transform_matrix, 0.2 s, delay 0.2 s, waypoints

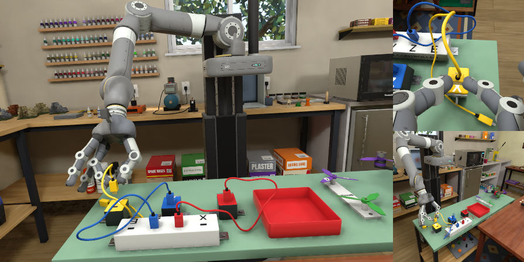R 587 -431 110, 66 2 -75, -5 -100 -7, 12, tips 0 -20 175, 30 93 176, 0 15 178, -30 94 177. Base. Camera 1178 -261 354, -97 8 -23, 10 99 -6
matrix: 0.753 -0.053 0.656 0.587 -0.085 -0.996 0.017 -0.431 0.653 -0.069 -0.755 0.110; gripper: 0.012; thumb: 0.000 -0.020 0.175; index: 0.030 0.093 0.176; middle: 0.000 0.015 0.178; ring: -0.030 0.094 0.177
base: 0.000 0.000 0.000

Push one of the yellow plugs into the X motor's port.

matrix: 0.762 -0.050 0.646 0.606 -0.079 -0.997 0.016 -0.430 0.643 -0.063 -0.763 0.097; gripper: 0.000; thumb: 0.000 -0.010 0.172; index: 0.030 0.094 0.176; middle: 0.000 -0.002 0.170
base: 0.001 0.000 0.000
